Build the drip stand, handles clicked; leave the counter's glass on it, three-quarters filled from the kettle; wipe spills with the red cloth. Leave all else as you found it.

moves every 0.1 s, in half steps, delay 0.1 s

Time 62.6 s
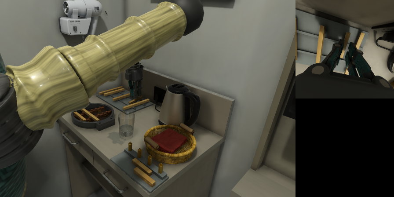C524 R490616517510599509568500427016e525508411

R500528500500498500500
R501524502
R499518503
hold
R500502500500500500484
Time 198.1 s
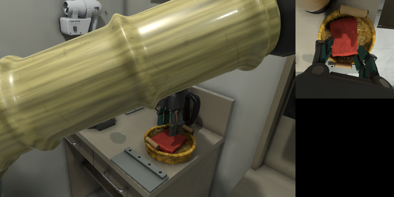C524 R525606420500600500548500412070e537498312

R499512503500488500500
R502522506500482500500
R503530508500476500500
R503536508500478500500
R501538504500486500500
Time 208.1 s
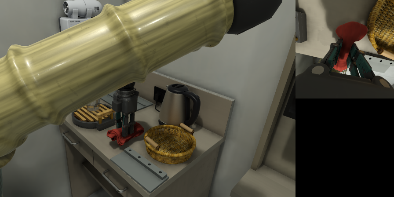C524 R483609425500600501569500427024e530493331

R532448497498500501500
R554468497498502501500
R579490495500504500500
R599502493500504500500
R605506491500504500500
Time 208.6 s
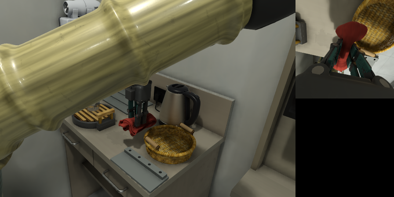C524 R500602423500600500567500426024e533494320

R605506491
R595504493502504499500
R579504495
R555502496499502498500
R533500499499502498500
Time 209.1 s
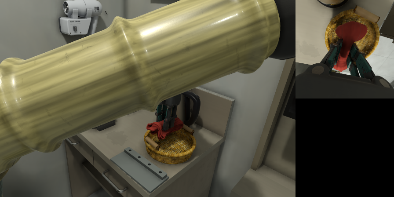C524 R524603422499600500566501425024e537500312

R514500500
hold
hold
R498498501500502500500
hold
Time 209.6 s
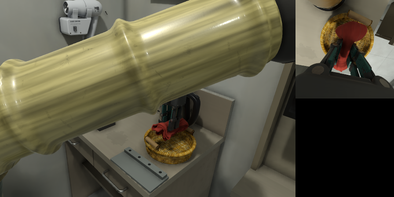C524 R526603422500600500565500424024e538500312

R498498501500502500500
R500500500
R500504500
R500512500
R498526501
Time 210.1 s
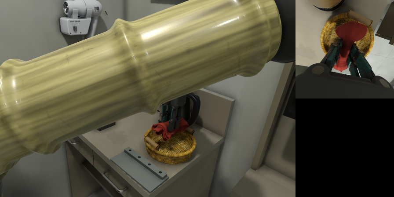C524 R526604422500600500565500424024e538500312

R498540501
R500550500
R499552498e505516514
R497544499
R498532501
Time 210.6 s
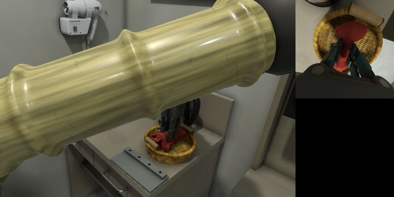C524 R526617422500600500565500424024e539505316

R500520500
R500508500
hold
hold
R500500500500502500540
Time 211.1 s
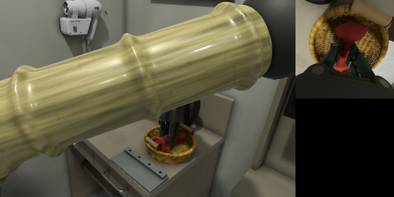C524 R526619422500600500565500424024e539506316

R500500500500502500540
R500500500500500500540
hold
hold
hold
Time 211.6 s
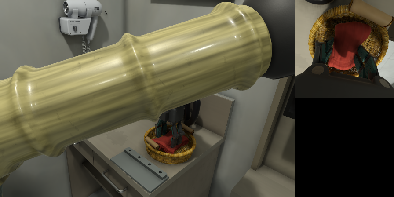C524 R526619422500600500565500424070e539506316

R498494501
R498482501
R500466500
R500444500
R496432498500500500520
